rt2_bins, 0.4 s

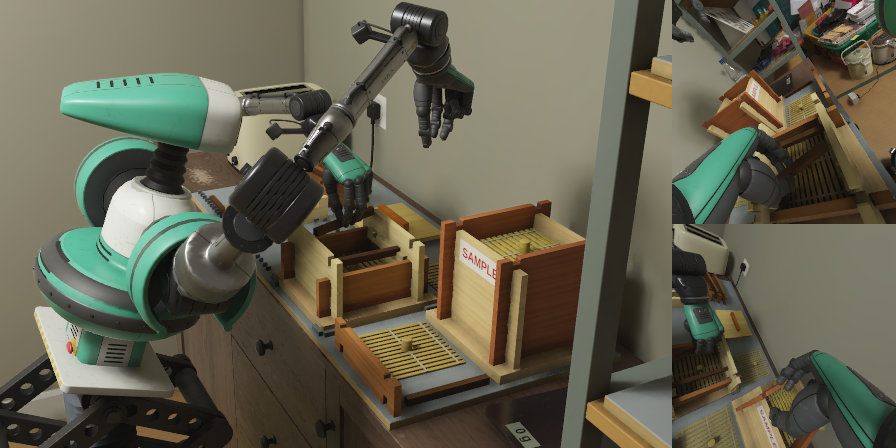R 497 -248 379, -1 0 -100, 82 57 0, 31, tips 15 24 124, 24 70 125, 6 69 125, -10 40 66, -21 39 59. L 452 -23 155, 2 -6 -100, -24 97 -6, 7, tips 15 -35 124, 22 -58 125, 6 -57 125, -10 -40 63, -21 -40 57. Base. Camera -234 -1419 842, 39 82 -41, 90 -43 0

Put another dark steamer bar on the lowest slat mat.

0 128 128 128 128 128 128 172 128 128 128 128 128 128 128 128 128 128 128 128 128 128 128 128 128 120 128 128 104 255 128 128 128 128 128 128 128 128 128 128 128 128 128 128 128 128 128 128
